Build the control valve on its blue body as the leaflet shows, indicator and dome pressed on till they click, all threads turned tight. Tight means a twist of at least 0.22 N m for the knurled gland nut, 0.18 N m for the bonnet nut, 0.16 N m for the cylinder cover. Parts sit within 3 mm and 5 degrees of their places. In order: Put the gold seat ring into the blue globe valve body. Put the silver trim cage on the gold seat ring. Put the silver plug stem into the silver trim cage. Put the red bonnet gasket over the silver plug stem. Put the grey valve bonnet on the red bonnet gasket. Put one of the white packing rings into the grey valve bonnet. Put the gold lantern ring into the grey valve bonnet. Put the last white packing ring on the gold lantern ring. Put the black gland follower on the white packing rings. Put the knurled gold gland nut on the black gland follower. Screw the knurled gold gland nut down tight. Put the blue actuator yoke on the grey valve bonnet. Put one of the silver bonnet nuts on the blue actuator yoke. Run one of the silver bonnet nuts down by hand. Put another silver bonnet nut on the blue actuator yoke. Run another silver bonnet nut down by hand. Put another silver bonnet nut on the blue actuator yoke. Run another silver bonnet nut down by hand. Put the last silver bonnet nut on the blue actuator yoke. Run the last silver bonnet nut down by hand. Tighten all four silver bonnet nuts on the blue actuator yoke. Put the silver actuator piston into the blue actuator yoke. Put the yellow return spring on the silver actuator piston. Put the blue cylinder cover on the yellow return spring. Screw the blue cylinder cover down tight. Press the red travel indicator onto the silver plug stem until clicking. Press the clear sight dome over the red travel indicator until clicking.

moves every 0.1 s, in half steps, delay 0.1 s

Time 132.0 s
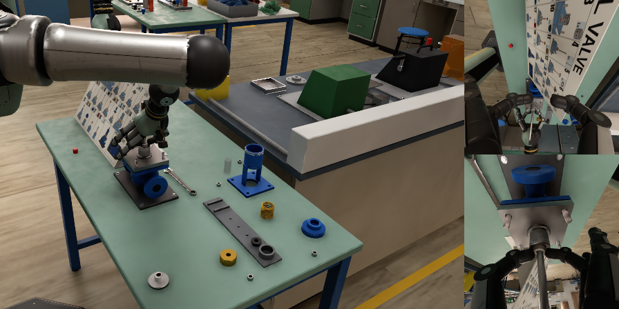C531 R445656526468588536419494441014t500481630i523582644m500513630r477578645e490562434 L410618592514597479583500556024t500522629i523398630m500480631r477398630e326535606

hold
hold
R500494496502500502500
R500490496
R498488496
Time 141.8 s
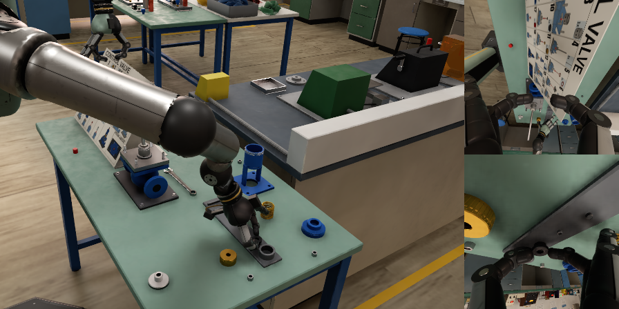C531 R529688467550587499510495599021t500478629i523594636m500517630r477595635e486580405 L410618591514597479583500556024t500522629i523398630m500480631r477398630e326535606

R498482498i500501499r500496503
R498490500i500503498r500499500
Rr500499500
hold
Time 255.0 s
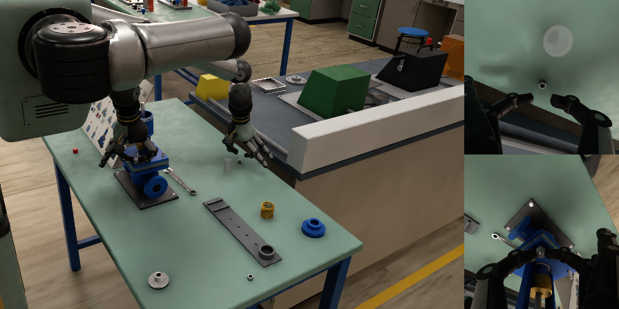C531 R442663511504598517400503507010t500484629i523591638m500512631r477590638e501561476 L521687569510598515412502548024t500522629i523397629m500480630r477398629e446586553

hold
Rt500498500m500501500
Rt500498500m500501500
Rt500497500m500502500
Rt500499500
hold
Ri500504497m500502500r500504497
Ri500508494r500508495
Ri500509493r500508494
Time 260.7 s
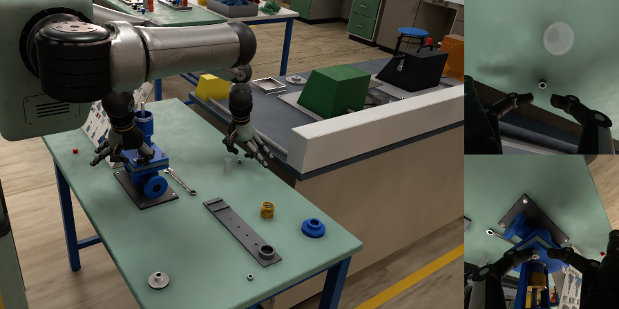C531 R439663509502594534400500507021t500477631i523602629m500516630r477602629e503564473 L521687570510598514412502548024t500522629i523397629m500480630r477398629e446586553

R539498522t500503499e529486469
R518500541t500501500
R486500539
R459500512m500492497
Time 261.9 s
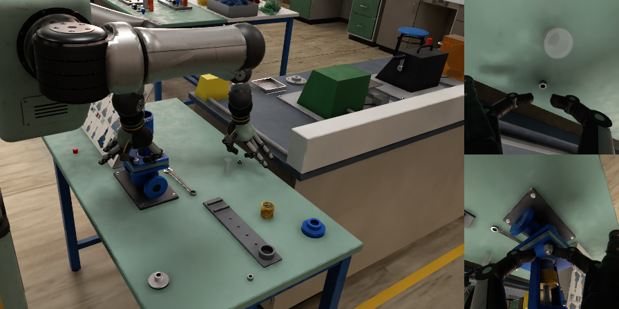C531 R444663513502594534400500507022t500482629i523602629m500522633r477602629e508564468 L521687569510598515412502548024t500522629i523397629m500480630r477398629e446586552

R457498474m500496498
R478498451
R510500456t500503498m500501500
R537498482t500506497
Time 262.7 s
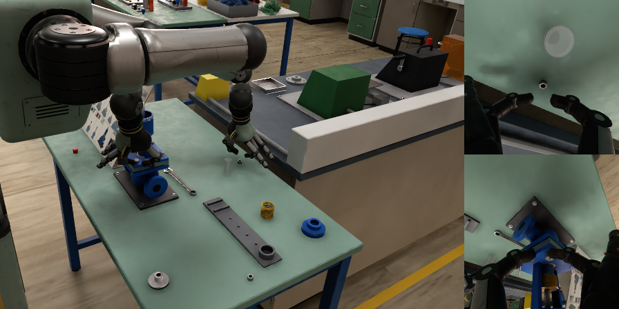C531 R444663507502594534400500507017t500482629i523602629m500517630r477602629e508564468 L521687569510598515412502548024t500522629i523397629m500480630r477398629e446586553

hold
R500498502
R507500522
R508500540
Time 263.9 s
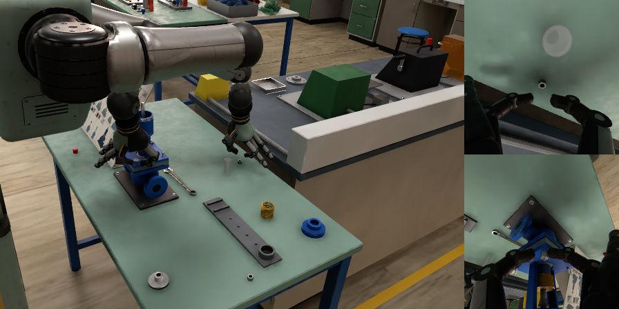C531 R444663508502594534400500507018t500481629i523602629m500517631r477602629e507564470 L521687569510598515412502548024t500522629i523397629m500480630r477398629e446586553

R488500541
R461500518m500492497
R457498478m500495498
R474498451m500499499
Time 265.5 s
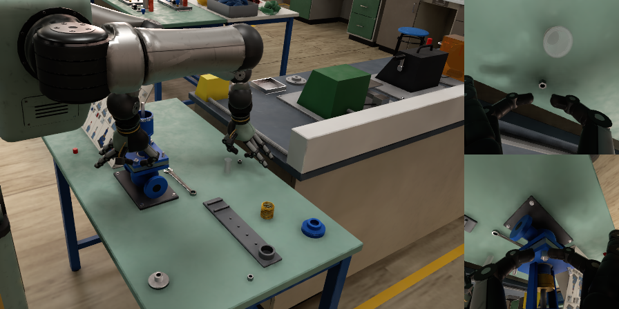C531 R444663508502594534400500507018t500481629i523602629m500517630r477602629e507564469 L521687569510598515412502548024t500522629i523397629m500480630r477398629e446586553

R488498541
R461500516m500492498e466498536
R457500478e473500529
R476498451m500498500
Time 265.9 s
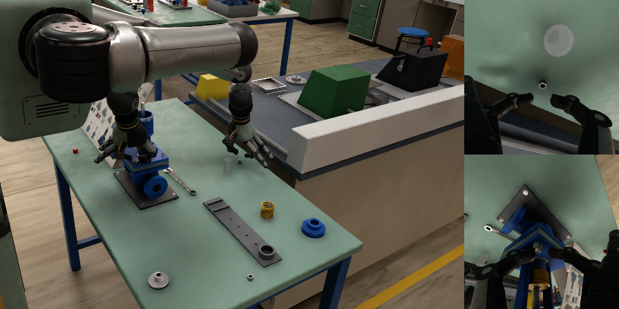C531 R440663513502594534400500507018t500481629i523602629m500517631r477602629e504564472 L521687570510598514412502548024t500522629i523397629m500480630r477398629e446586553

R506498454m500501500
R535498482t500506497m500501500
R541500518t500503498
R522500541t500501499
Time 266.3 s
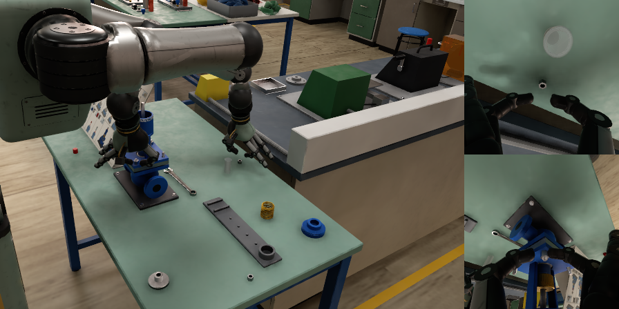C531 R444663508502594534400500507018t500481629i523602629m500517631r477602629e507564470 L521687569510598515412502548024t500522629i523397629m500480630r477398629e446586553

R488498539
R459500518m500492498
R457500478
R476498451m500498500
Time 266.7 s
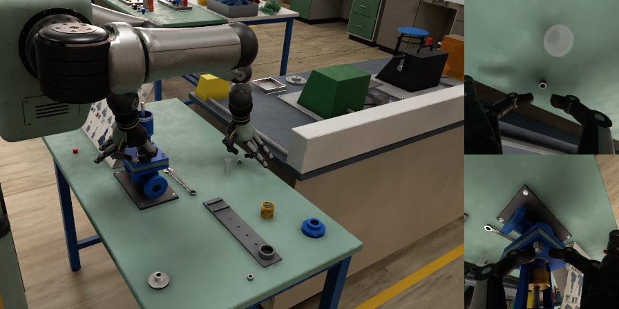C531 R440663513502594534400500507018t500481629i523602629m500517631r477602629e504565472 L521687570510598514412502548024t500522629i523397629m500480630r477398629e446586553

R508500452
R535500484t500506498m500501500
R541498520t500503499e532488465
R522500543e508490490
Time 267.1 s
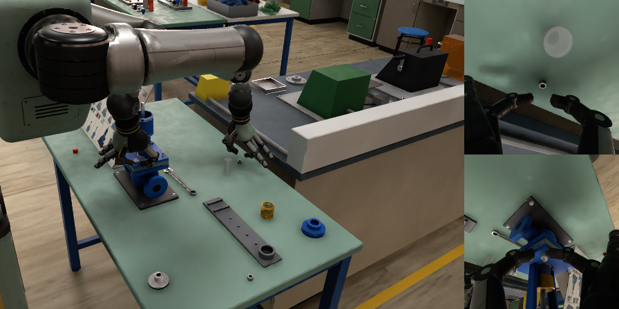C531 R444663508502594534400500507018t500481629i523602629m500517631r477602629e507565469 L521687569510598515412502548024t500522629i523397629m500480630r477398629e446586553

R488498543
R461500520m500492498
R457500478
R472498451m500498500
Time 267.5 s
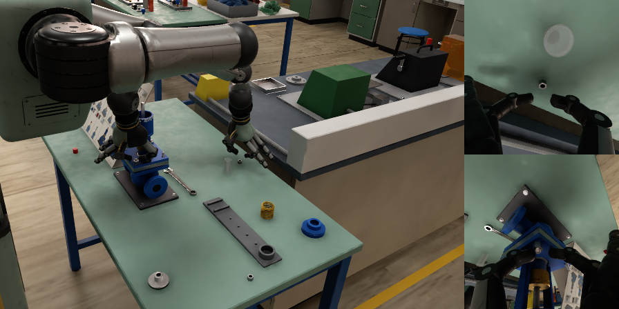C531 R441663514502594534400500507018t500482629i523602629m500518631r477602629e504564472 L521687569510598514412502548024t500522629i523397629m500480630r477398629e446586552

R496498452
R515498477t500506498m500501500
R522500505t500503499
R511500523
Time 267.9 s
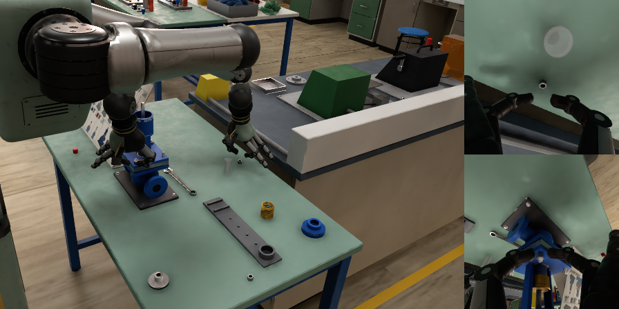C531 R441663507502594534400500507017t500481629i523602629m500516631r477602629e506565471 L521687569510598515412502548024t500522629i523397629m500480630r477398629e446586553

R501498520
hold
R498498498
hold
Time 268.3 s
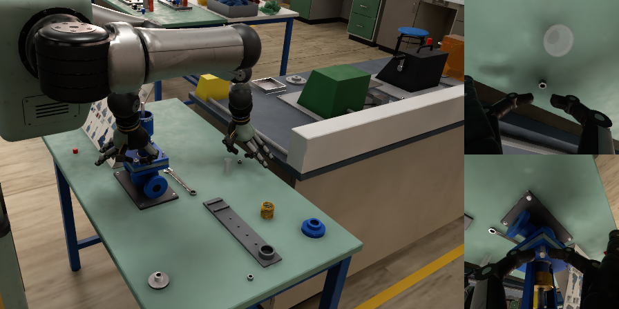C531 R442663511502594534400500507017t500482629i523602629m500517630r477602629e506565470 L521687570510598515412502548024t500522629i523397629m500480630r477398629e446586553

hold
hold
R497476478t500498500m500502500 L494514494
R498458456t500497500m500503500 L492530490500498500500
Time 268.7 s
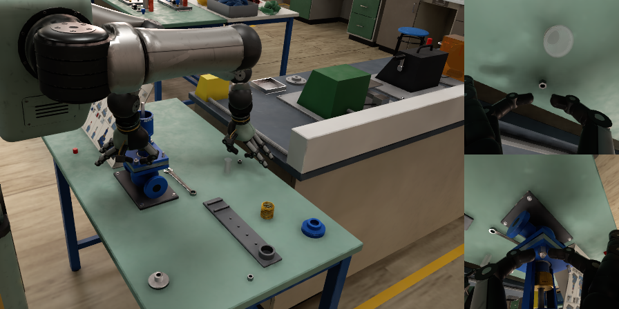C531 R442663510502594534400500507017t500482629i523602629m500517630r477602629e506565470 L521687569510598515412502548024t500522629i523397629m500480630r477398629e446586553

R511476444498504500500e517474483 L492528492
R531508441498508500500 L496518494
R553534442496512500500 L498512498
R567550443496514502500t500499500 L498506498
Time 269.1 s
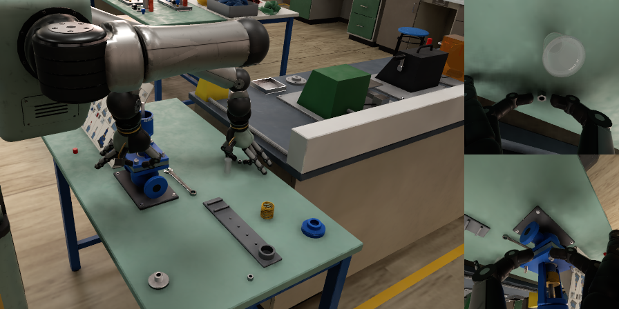C531 R447660498504594533401500511023t500479629i523602629m500520631r477602629e510561466 L520694568510598515412502547024t500522629i523397629m500480630r477398629e447589549

R573556443496516502500
R577552442494516500500
R577544440494516500500e547516388 Lm500499500
R577536440496516502500e540518366 Lt500499501
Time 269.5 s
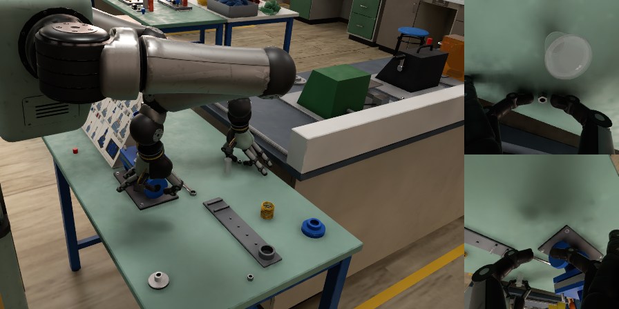C531 R464672486506596528403500523023t500479629i523602629m500520631r477602629e521568446 L521694568510598515412502547024t500522628i523397629m500481630r477398629e448590548

R583524438496516502500e531518349
R583514434496514502500e519502353
R583502434496514502500e505498352
R581496434496516502500e493492361
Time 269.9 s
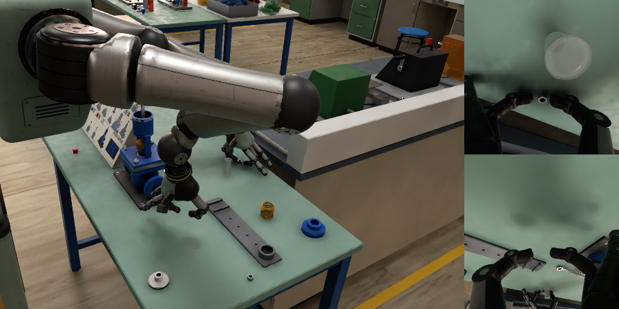C531 R480677474508597525406499533023t500479629i523602629m500520631r477602629e528571416 L521694568510598515412502547024t500521629i523397629m500480630r477398629e447590548

R581498430496516502500e484482373
R579502430496516502500 Lt500501501
R577510432496516502500e469498394
R575518432496516504500
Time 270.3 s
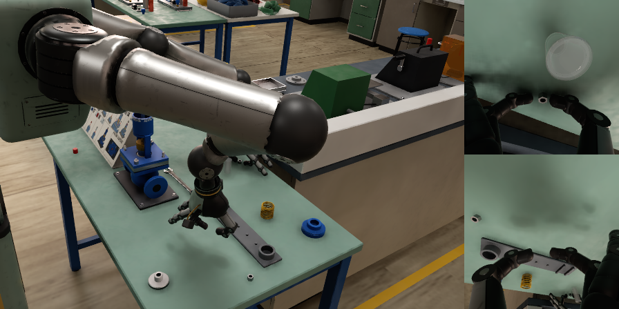C531 R501677458509597521411499545023t500479629i523602629m500520631r477602629e525568387 L521694568510598515412502547023t500521629i523397629m500480630r477398629e448590548

R575526430496516504500
R571528435496516502500
R559526447496514502500
R546524458496510502500
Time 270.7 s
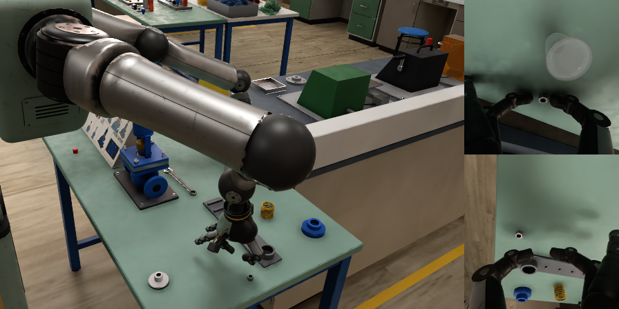C531 R518683443509598517417498555023t500479629i523602629m500520631r477602629e518568370 L521694568510598515412502547023t500521629i523397629m500480630r477398629e448590548

R531516471498506500500
R517508483500504500500 Lt500502500
R506502492 Lt500502501
hold
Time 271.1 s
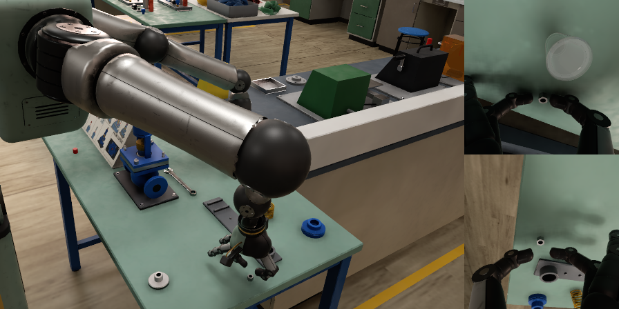C531 R524687437508598515419498559023t500479629i523602629m500520631r477602629e516569366 L521694568510598515412502547024t500521629i523397629m500480630r477398629e448590548

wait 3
R498498502
R496498504
hold
Li500501501
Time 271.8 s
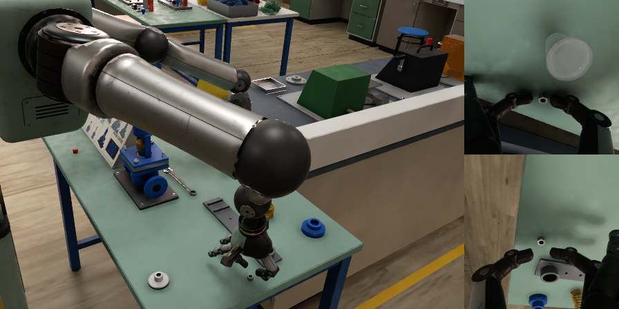C531 R524687438509598515419498559023t500479629i523602629m500520631r477602629e516569367 L521694568510598515412502547024t500522629i523397629m500480630r477398629e448590548

Lt500502501
hold
Lt500497500m500503500
Lt500495500m500505500
hold
Lm500505500
Lt500497500m500505500
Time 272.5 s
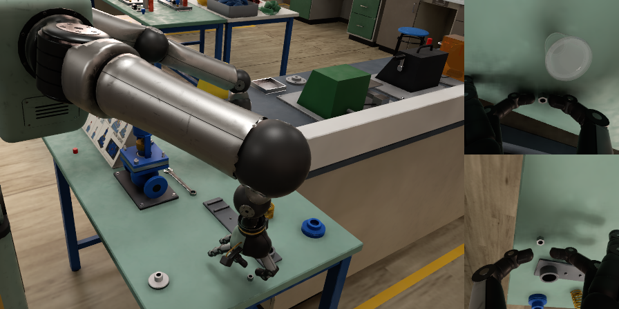C531 R524687438509598515419498559023t500479629i523602629m500520631r477602629e516569367 L521694568510598515412502547017t500518629i523397629m500483630r477398629e447590548

Lm500505500
Lt500497500m500505500
Lt500501500m500501500
Lt500500499i500502502m500503498r500502502
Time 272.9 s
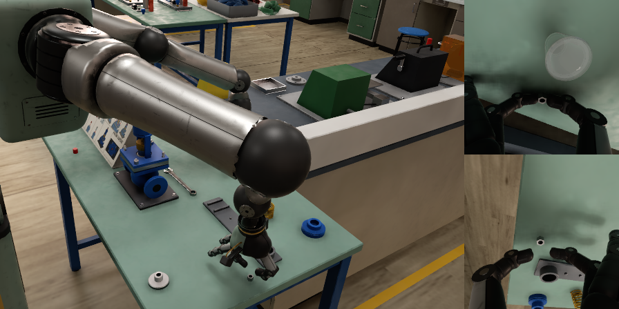C531 R524687438509598515419498559023t500479629i523602629m500520631r477602629e516569367 L521694568510598515412502547010t500516629i523397629m500488631r477398629e447590548

Lt500499498i500506505m500504497r500506505
L494496500
L494492500t500497499i500506505m500504498r500506505
L494484500i500506505r500506505
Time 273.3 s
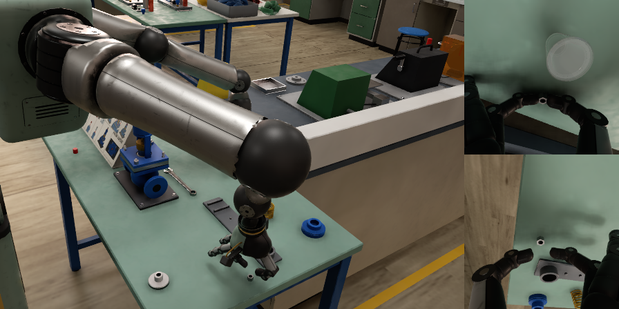C531 R524687438509598515419498559023t500479629i523602629m500520631r477602629e516569367 L521694568510598514412502547010t500516628i523399631m500489630r477402633e447590548

L496476500i500506505r500506505
L496474502i500506505m500504499r500506504
L494480500t500498500i500506504m500503500r500502501
L494488498t500499500i500502501m500502499r500498498
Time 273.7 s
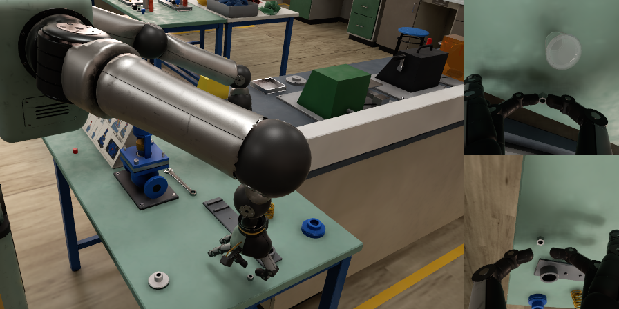C531 R524687438509598515419498559023t500479629i523602629m500520631r477602629e516569367 L521690568510598515412502547009t500516628i523405636m500489630r477408638e446588552

Li500499499r500499499
L496496500i500501500r500501501
Lm500503499
hold
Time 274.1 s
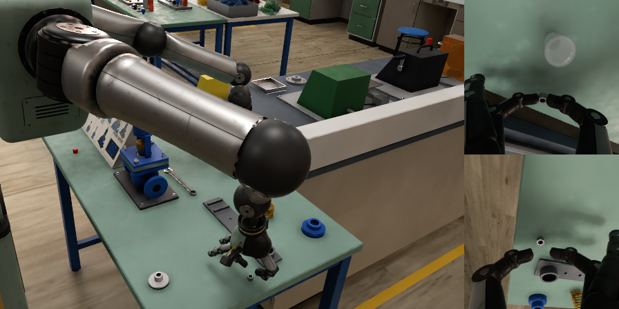C531 R524687438509598515419498559023t500479629i523602629m500520631r477602629e516569367 L520689568510598515412502547010t500516628i523408637m500488630r477408638e446587553

L496478500r500499499
L496444500r500497498
L496420500
L494416500i500499500r500499499
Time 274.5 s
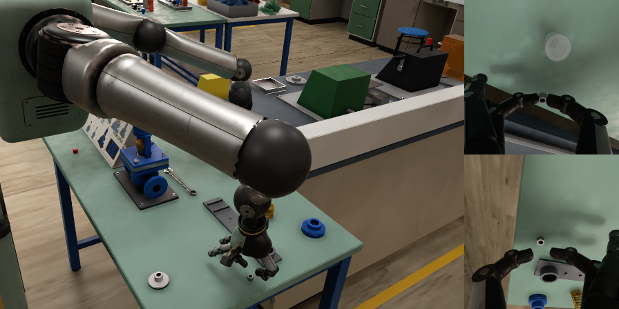C531 R524687438508598515419498559023t500479629i523602629m500520631r477602629e516569367 L521683568510598515412502547010t500516629i523410638m500489631r477408638e445584556

L496418500r500498498
L496424500t500497499m500504498
L498432500t500498499i500501501r500501501e506458506
L496446500i500501500r500504502e510458502
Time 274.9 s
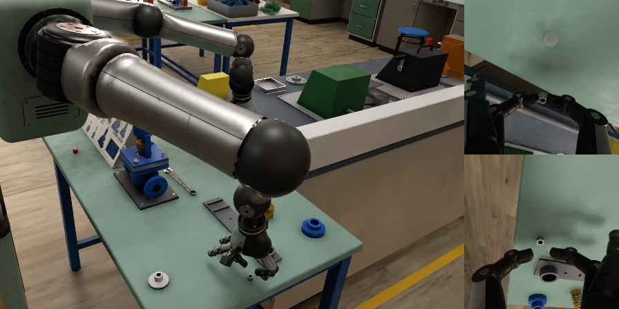C531 R524687438509598515419498559023t500479629i523602629m500520631r477602629e516569367 L520667568510598515412502547010t500516629i523409638m500489631r477407637e442576563

R498498500 L496462500i500499499r500503502e506468500
L496476500i500499499r500501500
L496484500i500499500r500501500
hold
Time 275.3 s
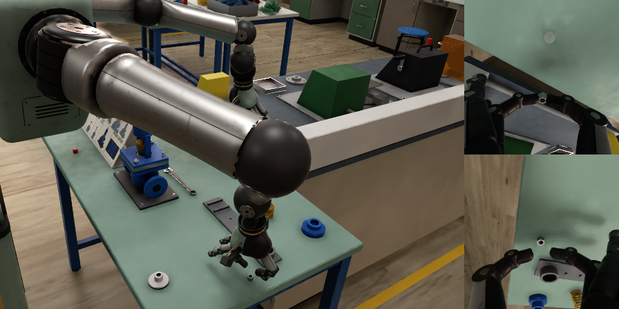C531 R524687438509598515419498559023t500479629i523602629m500520631r477602629e516569367 L520657568510598515412502547009t500516628i523409638m500489631r477409638e442569565

hold
Li500497498r500499500
hold
hold
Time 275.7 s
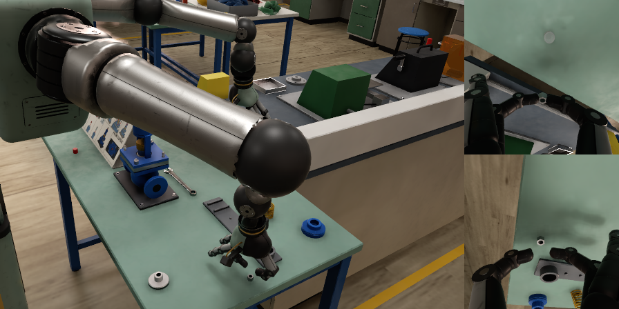C531 R524687438509598515419498559023t500479629i523602629m500520631r477602629e516569367 L520656568510598515412502547009t500516628i523407638m500489631r477409638e442568565

hold
L498500502
hold
hold
hold
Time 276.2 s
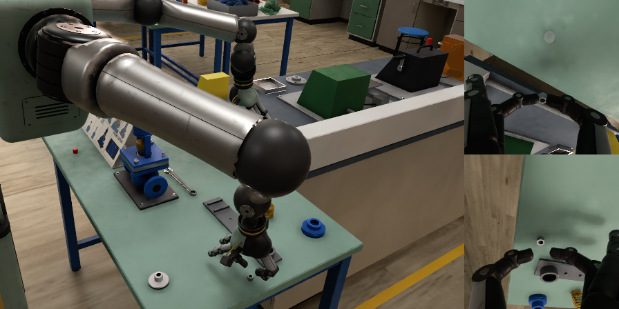C531 R524687438509598515419498559023t500479629i523602629m500520631r477602629e516569367 L520656568510598515412502547009t500516628i523405636m500489631r477409638e443568564

B498503500
B491512500
B482524500
R490492504498500498500 B474535500
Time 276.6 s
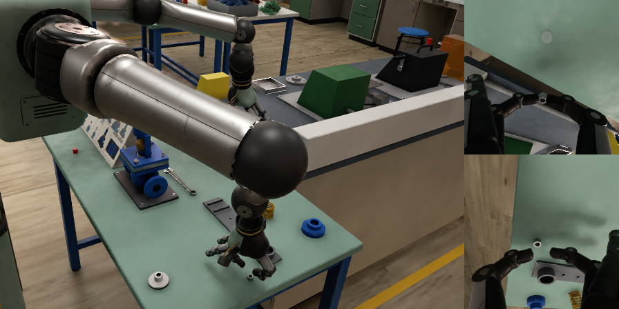C531 R521688439508598516419497559023t500479629i523602629m500520631r477602629e514569367 L518657569509598515412501547009t500516628i523405636m500489631r477409638e440568565

B470542501
B467546501
B468544501
B471539500
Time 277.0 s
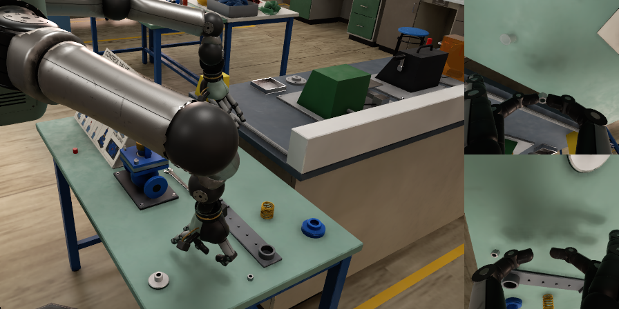C531 R498686448509599515419499559023t500479629i523602629m500520631r477602629e494569375 L494656578510598515412502547009t500516628i523405636m500489631r477409638e419568573

L504500494 B478530500
B486519500
hold
hold
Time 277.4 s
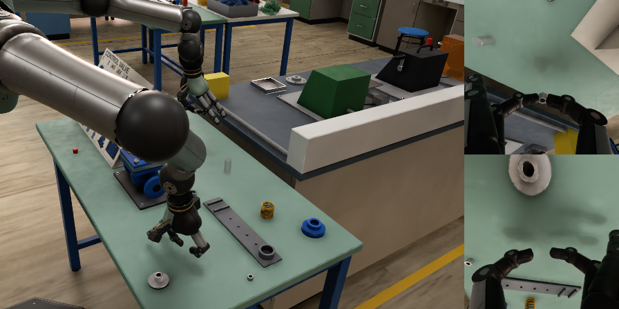C531 R484686452509599514419499559023t500479629i523602629m500520631r477602629e478569381 L480656583510598514412502547009t500516628i523405636m500489631r477409638e404568578

R504502496
hold
hold
hold
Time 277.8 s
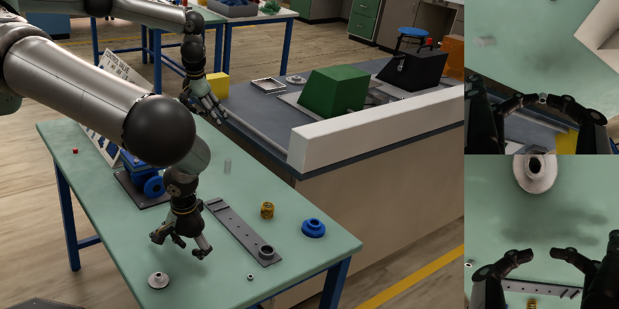C531 R486687452508599515419498559023t500479629i523602629m500520631r477602629e478569381 L482657582509598515412501547009t500516628i523405636m500489631r477409638e404568578

hold
hold
hold
hold
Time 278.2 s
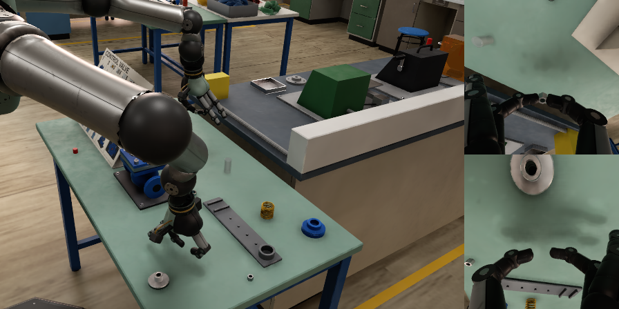C531 R485687452509599515419498559023t500479629i523602629m500520631r477602629e478569381 L481656582510598515412502547009t500516628i523405636m500489631r477409638e403568578

R537490482 L484470491500516500500e485474517
R576480466 L471442481500534498500e472444539
R590478458 L465432476500540498500e466432540
R590482458 L461434474498542500500e469426531
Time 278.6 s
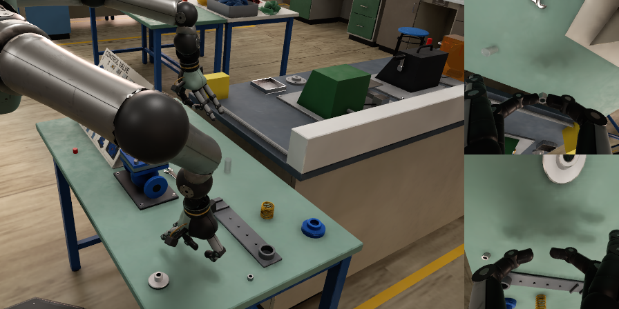C531 R497685447509598515419498559023t500479629i523602629m500520631r477602629e476567379 L478649579513598513420502561009t500516628i523405636m500489631r477409638e400562583

R592494462 L459430470498548502500t500498500i500499499r500501500e467416524
R590506470 L452426464498552502500i500500499m500505497r500502501e459410522
R573514477 L442426457498554500500t500497499i500501501r500503502e453426524
R555514483500502500500 L436432453498556500500i500501501m500506497r500504503e451448524
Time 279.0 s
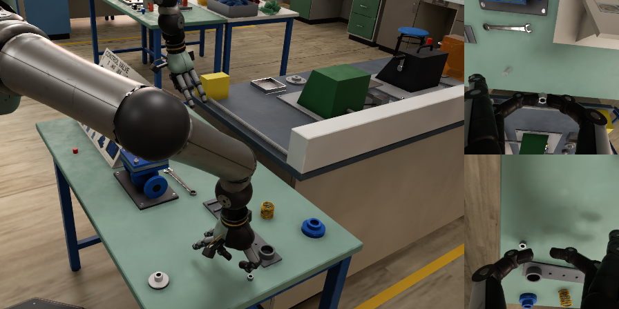C531 R517685440509598515419498559023t500479629i523602629m500520631r477602629e477566379 L469633572517598507448503585009t500516629i523407637m500489630r477410639e391544590

R537508488 L430438447498558500500r500505503e451458522
R520504491 L429448443498556502500i500501500
R508502496 L425462438498556502500
L423478434498558502500r500503501
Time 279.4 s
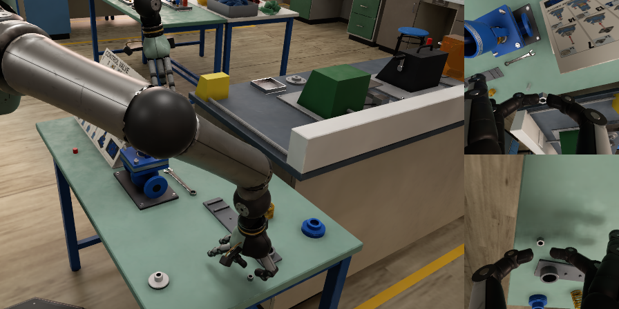C531 R524687437508598515419498559023t500479629i523602629m500520631r477602629e479567383 L454621559519598499488503599009t500516629i523409638m500489630r477415642e379534595

L425500432498556502500i500504503
L429518433496548500500i500506504e486506509
L435538433498532500500e502514504
L443556437498514500500i500501500e518530499
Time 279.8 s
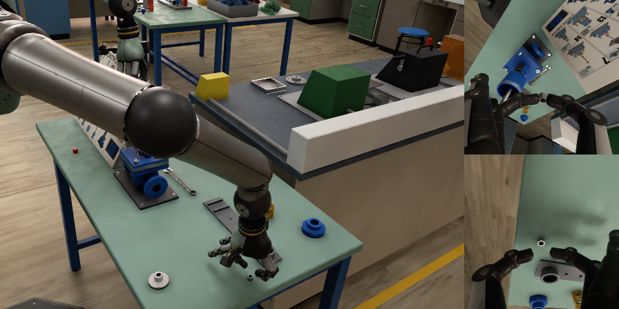C531 R524687438509598515419498559023t500479629i523602629m500520631r477602629e479567383 L439623544517598491526504596009t500516629i523413641m500489630r477418643e373533598

L457574442498504502500i500499499m500503499r500498499e534542494
L468584450t500498499r500496498e540560494
L482590459i500498499r500494497e545574488
L492594466i500498498r500494497e541572488
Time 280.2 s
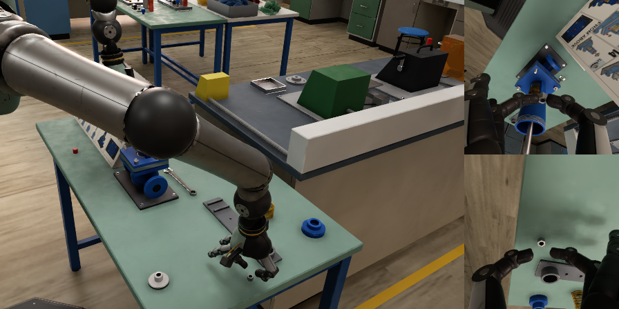C531 R524687437509598515419498559023t500479629i523602629m500520631r477602629e479567383 L431640532515598490530505595009t500516629i523413641m500489631r477416642e380542597

L501582474i500497498
L507568482
L506544490m500504498
R498496500 L504518496500502498500t500497499i500501500
